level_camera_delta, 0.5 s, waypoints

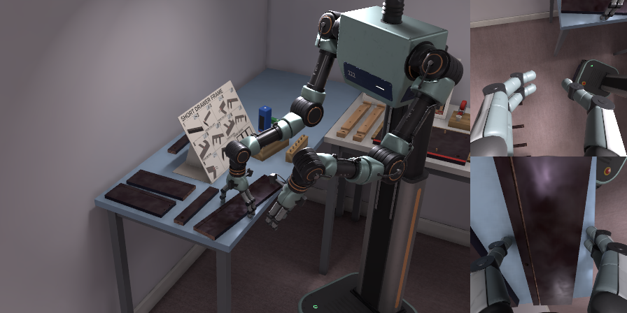R 10 1254 1757, 0 100 1, 79 1 -61, 117, tips 0 -68 145, 12 66 146, -12 66 146. L 130 1019 1364, -29 93 22, 62 1 78, 40, tips 0 29 146, 12 -28 147, -12 -28 147. Base. Camera 1270, 0 51 86, 100 0 0

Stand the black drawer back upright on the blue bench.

R500500500500500500484t500507500i500489500m500489500 L500500500500500500499t500500500i500500500m500500500 B500500500
